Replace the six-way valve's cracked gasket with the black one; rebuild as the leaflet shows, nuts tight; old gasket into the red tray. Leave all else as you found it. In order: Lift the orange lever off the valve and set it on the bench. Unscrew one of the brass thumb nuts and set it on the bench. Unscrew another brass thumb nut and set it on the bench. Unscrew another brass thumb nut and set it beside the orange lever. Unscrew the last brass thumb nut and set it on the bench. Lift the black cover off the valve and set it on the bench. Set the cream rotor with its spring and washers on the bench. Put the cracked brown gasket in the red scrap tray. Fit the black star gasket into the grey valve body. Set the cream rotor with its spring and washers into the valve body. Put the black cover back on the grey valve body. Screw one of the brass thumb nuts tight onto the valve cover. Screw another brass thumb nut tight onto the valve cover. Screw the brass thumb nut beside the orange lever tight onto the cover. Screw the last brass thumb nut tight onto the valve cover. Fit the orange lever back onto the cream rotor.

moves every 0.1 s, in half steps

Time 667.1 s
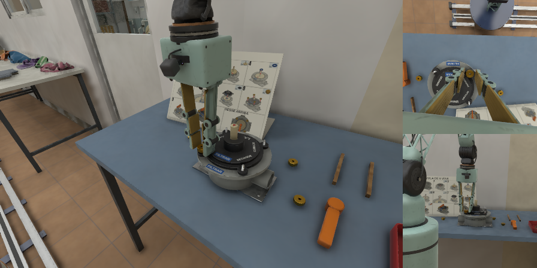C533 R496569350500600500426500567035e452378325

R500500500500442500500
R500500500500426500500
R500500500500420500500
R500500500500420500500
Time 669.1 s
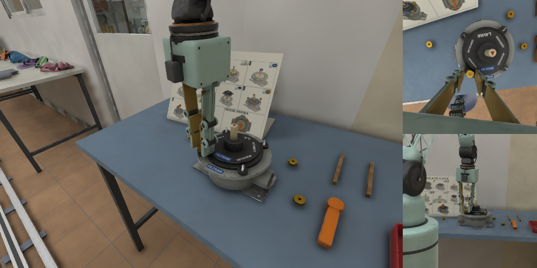C533 R496569350500600500564500423035e452378325

R500500500498420499500
R500500500500420500500
R500500500500420500500
R500500500500420500500
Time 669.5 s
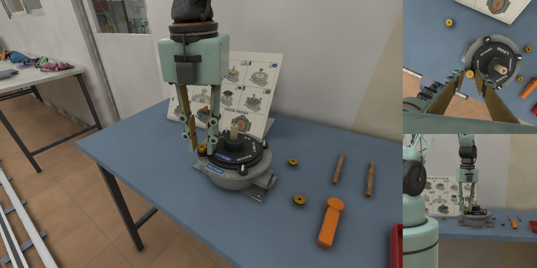C533 R496569350500600500597500475035e452378325

R500500500500422500500
R500500500500422500500
R500500500500420500500
R500500500500420500500
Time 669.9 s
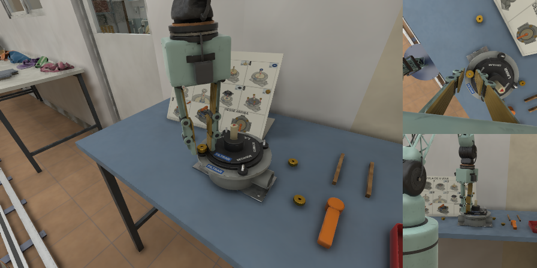C533 R496569350500600500594500535035e452378325

R500500500500428500500
R500500500500444500500
R500500500500464500477
R500500500500484500500
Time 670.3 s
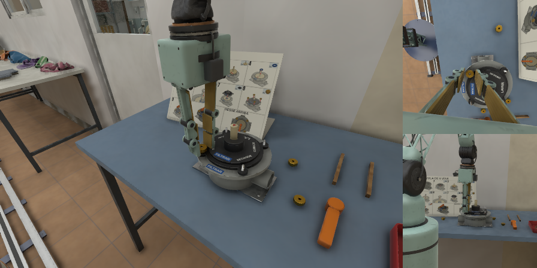C533 R496569350500600500575500567032e452378325

hold
hold
hold
hold
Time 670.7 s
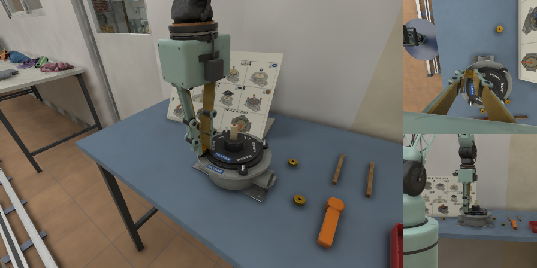C533 R496569350500600500574500567022e452378325

R500500500500504500500
R500500500500516500500
R500500500500534500500
R500500500500556500500
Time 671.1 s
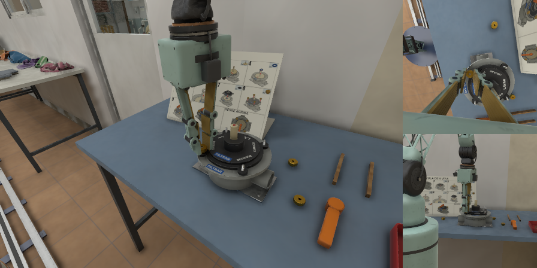C533 R496569350500600500586500552022e452378325

R500500500500572500500
R500500500500578500500
R500500500500580500500
R500500500500582500500
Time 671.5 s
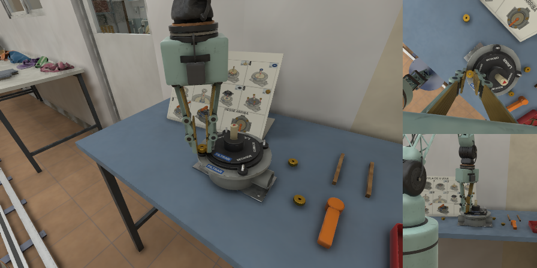C533 R496569350500600500600500494022e452378325

R500500500500580500500
R500500500500580500500
R500500500500580500500
R500500500500580500500
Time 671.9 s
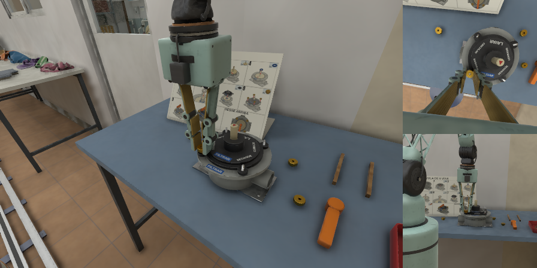C533 R496569350500600500578500437022e452378325

R500500500500580500500
R500500500500580500500
R500500500500580500500
R500500500500582500500
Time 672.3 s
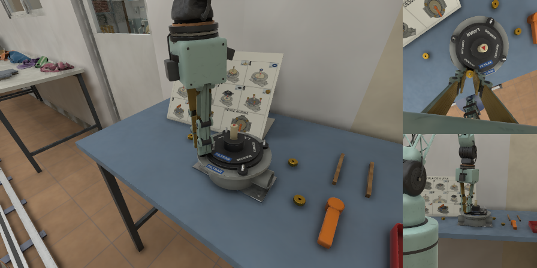C533 R496569350500600500527500404022e452378325

R500500500500582500500
R500500500500580500500
R500500500500580500500
R500500500500580500500
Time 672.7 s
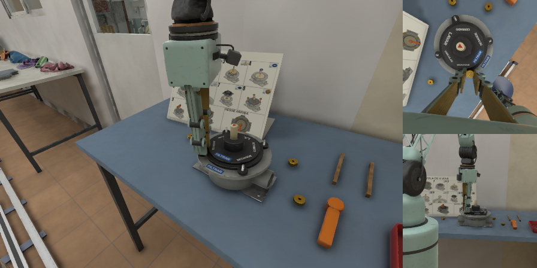C533 R496569350500600500466500406022e452378325

R500500500500580500500
R500500500500580500500
R499500502500580500500
R499500502500580500500
